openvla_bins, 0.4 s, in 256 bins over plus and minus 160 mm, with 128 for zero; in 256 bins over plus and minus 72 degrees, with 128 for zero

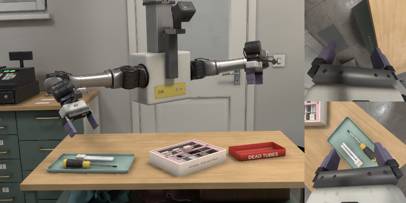R -253 100 1337, 53 81 -24, -67 22 -71, 94. L 526 -100 1841, 6 100 0, -62 3 -78, 94. Base. Camera 496, -3 -98 -19

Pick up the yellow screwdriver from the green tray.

113 133 132 128 125 135 255 128 128 128 128 128 128 255 128 128 128
